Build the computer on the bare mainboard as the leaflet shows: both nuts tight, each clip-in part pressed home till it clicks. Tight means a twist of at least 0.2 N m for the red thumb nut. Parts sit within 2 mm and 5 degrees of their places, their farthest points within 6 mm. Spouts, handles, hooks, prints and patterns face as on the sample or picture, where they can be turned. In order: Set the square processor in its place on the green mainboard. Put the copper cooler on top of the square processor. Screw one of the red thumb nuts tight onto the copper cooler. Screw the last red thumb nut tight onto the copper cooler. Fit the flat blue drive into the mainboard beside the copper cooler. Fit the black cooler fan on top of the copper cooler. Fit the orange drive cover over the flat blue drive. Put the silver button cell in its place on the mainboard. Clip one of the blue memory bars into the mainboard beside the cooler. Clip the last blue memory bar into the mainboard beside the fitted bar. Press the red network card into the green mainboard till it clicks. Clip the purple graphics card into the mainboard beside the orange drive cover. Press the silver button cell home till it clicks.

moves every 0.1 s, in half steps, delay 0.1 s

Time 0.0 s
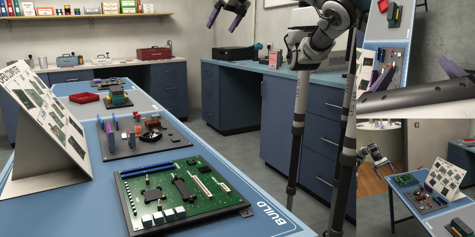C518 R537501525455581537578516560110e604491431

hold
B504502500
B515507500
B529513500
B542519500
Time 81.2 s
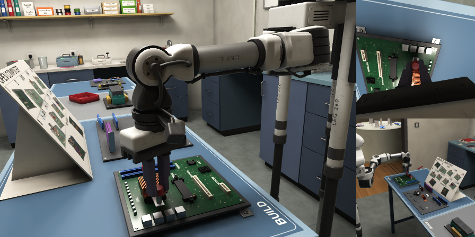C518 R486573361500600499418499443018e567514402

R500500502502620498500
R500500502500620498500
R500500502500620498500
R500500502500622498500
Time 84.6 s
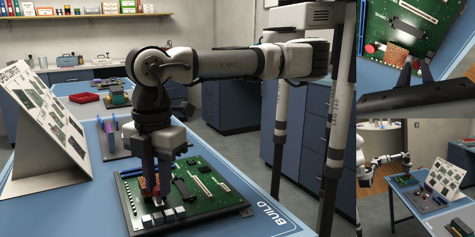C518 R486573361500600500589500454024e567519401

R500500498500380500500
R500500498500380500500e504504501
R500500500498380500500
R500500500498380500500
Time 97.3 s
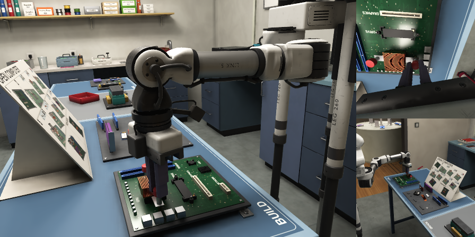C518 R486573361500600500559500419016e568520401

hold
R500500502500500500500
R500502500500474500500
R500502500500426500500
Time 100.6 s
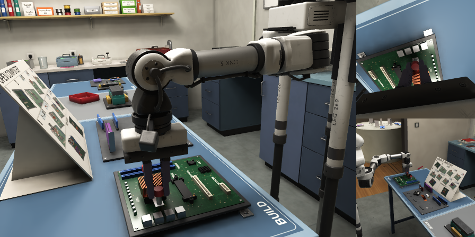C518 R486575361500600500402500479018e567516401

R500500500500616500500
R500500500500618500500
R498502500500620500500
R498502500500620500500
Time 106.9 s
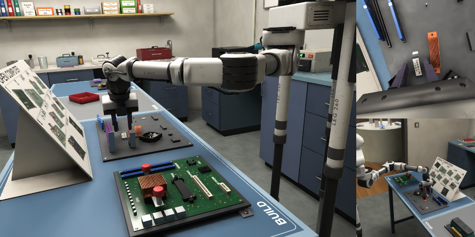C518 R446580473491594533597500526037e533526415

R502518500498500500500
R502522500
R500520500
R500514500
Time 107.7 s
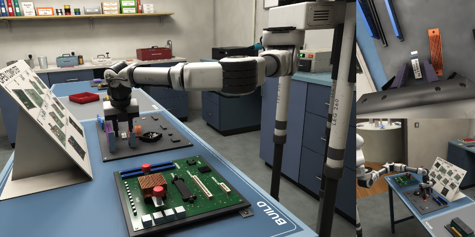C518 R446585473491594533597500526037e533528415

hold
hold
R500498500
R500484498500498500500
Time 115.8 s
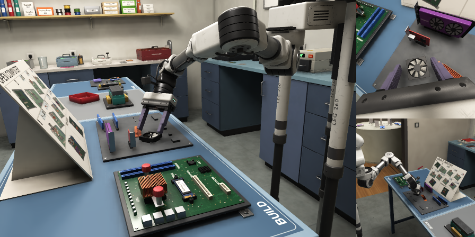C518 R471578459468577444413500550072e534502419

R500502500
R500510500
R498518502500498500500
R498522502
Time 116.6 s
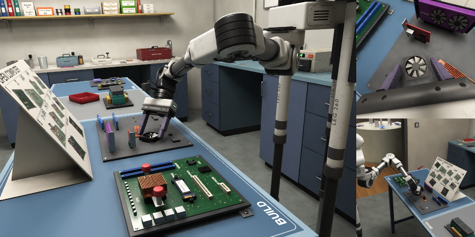C518 R471583459469577444413500549072e533505419

R500502500500500500460
R500500500500500500460
R500498500500500500460
R500498500500500500490
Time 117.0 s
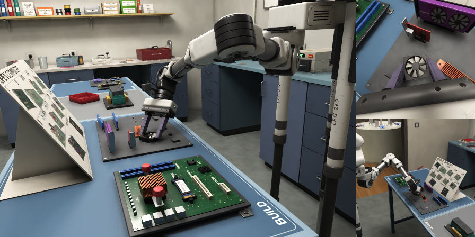C518 R471584459469577444413500549054e532506419

R500496500500500500490
R500482498500500500490
R501464490500498500500
R506444467500490500500
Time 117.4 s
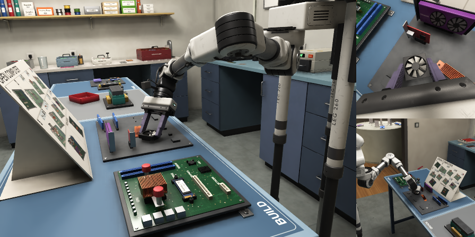C518 R471581459469577444413500549054e533505419

R511430440500484500500
R513434412500476500500
R514446389498470500500
R517470377498466500500
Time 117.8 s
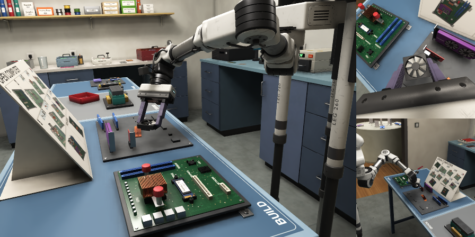C518 R473567444477577440407500536054e543497415

R520490372500464500500
R520500368500464500500
R520500368498464500500
R520500370498464500500
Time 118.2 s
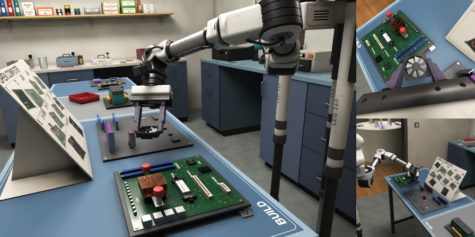C518 R476565416494577436400500510054e555496410

R520500372500464500500
R520500374500464500500
R519500379498466500500
R517506395498470500500
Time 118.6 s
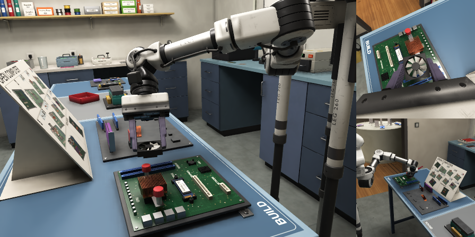C518 R480565388512577437402501482054e560499407

R513510416498476500500
R507518447498486500500
R503524473500494500500
R501518492500498500500
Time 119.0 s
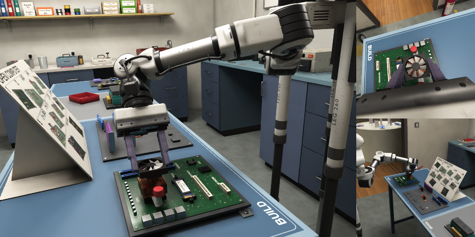C518 R483568372521577439405500468054e559503406

hold
R498500500
hold
hold
R500504500
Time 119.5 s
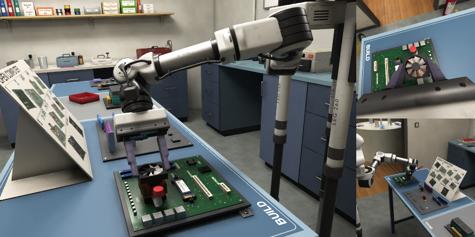C518 R483569371521577439406500467054e558505406

R500508502500498502500
R500512502
R500512500
R500512498
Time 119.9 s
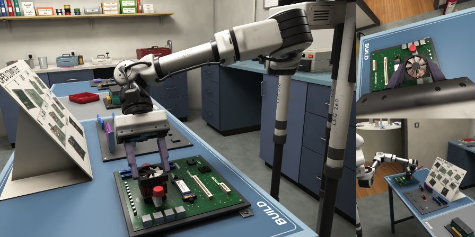C518 R483571372521577440406499466054e558505406

R500514498
R500520500504500499500
R500532498506500499500
R500542498
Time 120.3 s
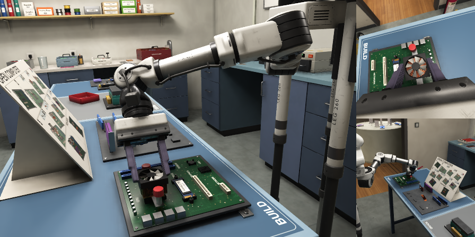C518 R483572372521577440406500466054e558506406

R499548496508502499500
hold
hold
R500536498506500501500
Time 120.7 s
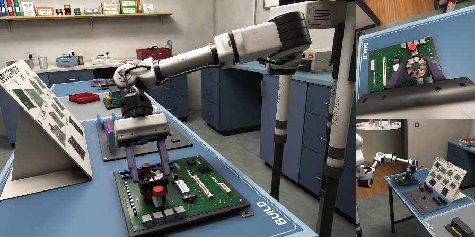C518 R483572372522577440406500466054e557507406

R500524498504500501500
R500514498502500500500
R500506500500500500510
R500504500
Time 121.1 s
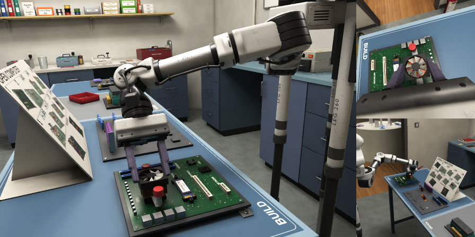C518 R483572372522577440406500466054e558507406

hold
hold
hold
hold
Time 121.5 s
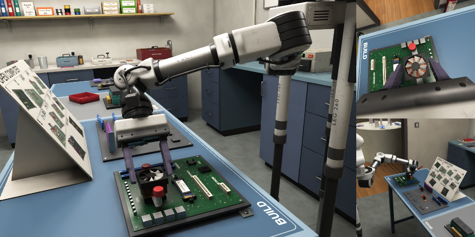C518 R483573372522577440406500466064e558507406

R500496500
R500484500
R498470500500500502475
R497460508
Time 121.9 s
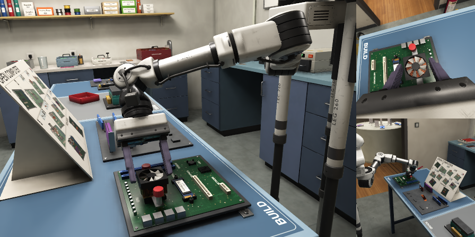C518 R482571372522577440406500466064e558506406

R495458525500502500500
R486474560500504498500
R476492594500504500500
R470502615500506500500
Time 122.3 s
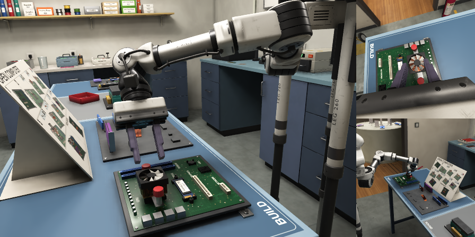C518 R481564378520577439405500468039e558501407

R468504625500506500500
R468504627500506500500
R468506627500506500500
R468506627502506498500
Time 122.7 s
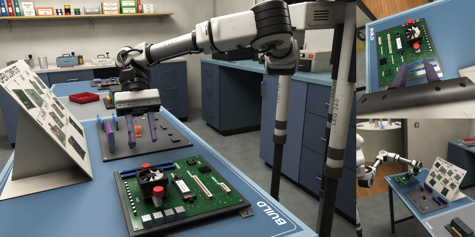C518 R475564404517577438404499472039e548500412

R470506627502506498500
R468506625500506500500e430490551
R468508625500506500500e427484562
R470512627500506500500
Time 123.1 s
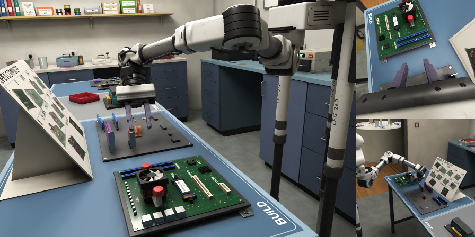C518 R468566432515577437403500477039e534500420

R470520625502504500500
R469530621502504500500e429504578
R470536615500506500500e434502583
R476534600500506500500
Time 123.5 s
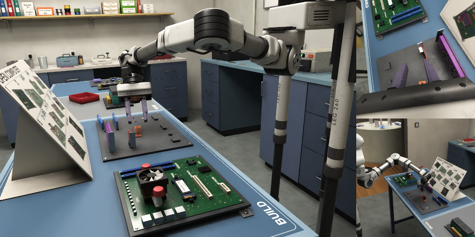C518 R461571462512577437402500481039e514501440

R482534581e457516560
R487530554500502500500e472500550
R492526531e484500530
R496516513500502502500e493504511
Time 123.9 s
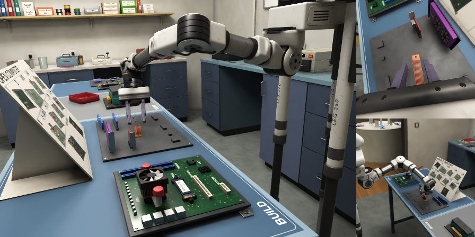C518 R458577477511576436401500483039e508503450

R498508502e500502500
hold
hold
R502508500
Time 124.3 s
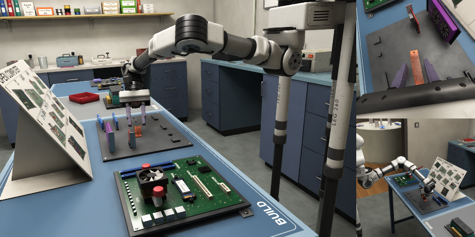C518 R457579478510576436401500484039e507503451

R502516500502500498500
R502522500
R500520500
R500514500
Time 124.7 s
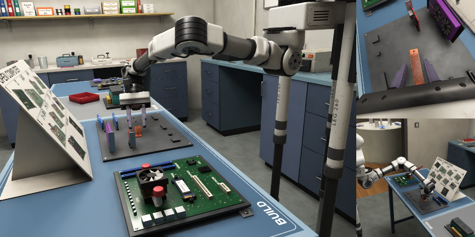C518 R458582478511577437401501484039e507505451

R500506500500500502461
hold
R500500500500500500500
hold
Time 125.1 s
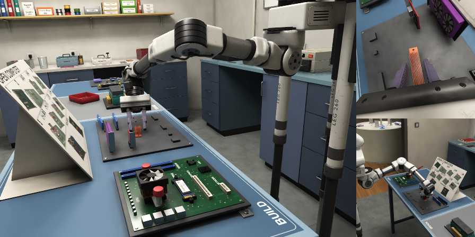C518 R458584478510577437401500484039e507506451

hold
hold
R500498500
R501484496
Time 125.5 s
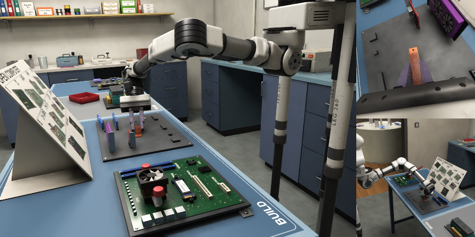C518 R458584478511577437401500484022e507506451

R506468485
R518466453500496500500
R534476419500494500500
R543484394500494500500
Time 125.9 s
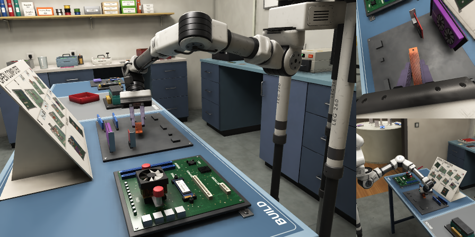C518 R461578471511577437402500482022e510502447

R547490381500494500500
R551492377500494500500
R551492379500494498500
R551492379500494498500
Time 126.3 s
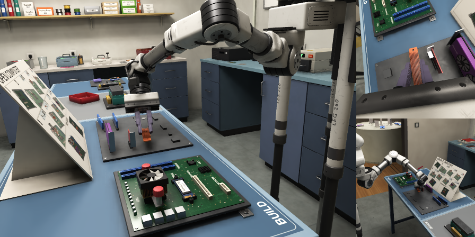C518 R471576445514577438402500478022e525495431

R551492377498494500500e586504431
R551492377500494500500e588514434
R551492377500492500500e586504449
R551492379498494500500e586516451
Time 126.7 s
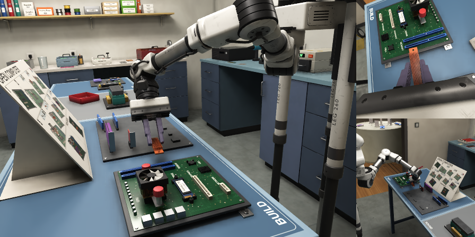C518 R481574419517577439404501473022e543494417

R551492379498494500500e583518457
R551494379500494500500
R548492383500494500500
R543496398500494500500e562520478
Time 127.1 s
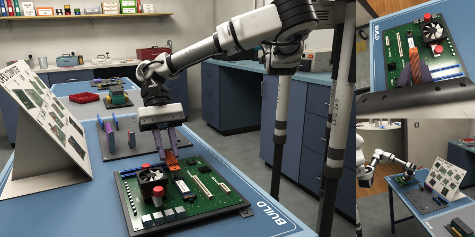C518 R493573389521577440405501468022e564496407

R536502415498496500500e550534478
R523516445
R511522472
R505516489500498500500
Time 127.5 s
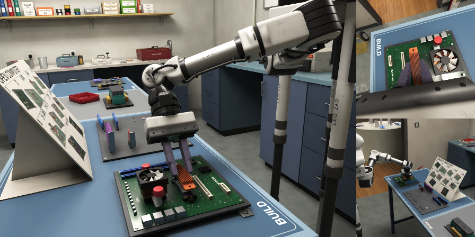C518 R498574377521577440406500467022e571501404

R501506496500498500500
hold
hold
hold
hold
